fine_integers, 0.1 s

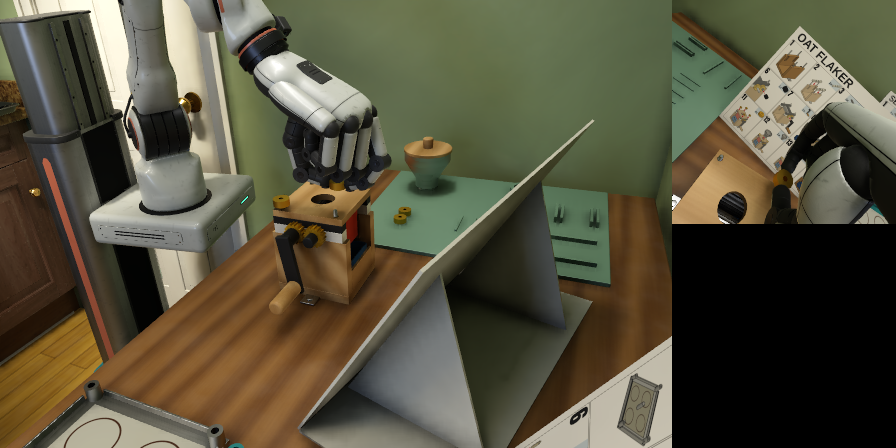R 576 -350 177, 0 1 -100, 99 -15 -1, 8, tips 24 45 154, 25 84 156, 9 64 89, -15 61 79, -31 59 72. Base. Camera 763 -973 463, -26 85 -46, 96 27 -6
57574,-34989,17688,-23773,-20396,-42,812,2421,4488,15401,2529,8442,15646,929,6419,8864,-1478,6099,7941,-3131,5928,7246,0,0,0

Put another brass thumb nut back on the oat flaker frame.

57309,-36342,16491,-23846,-20390,36,0,2453,5014,15210,2624,7892,15434,932,6422,8854,-1513,6152,7893,-3065,5920,7258,-10,15,-4
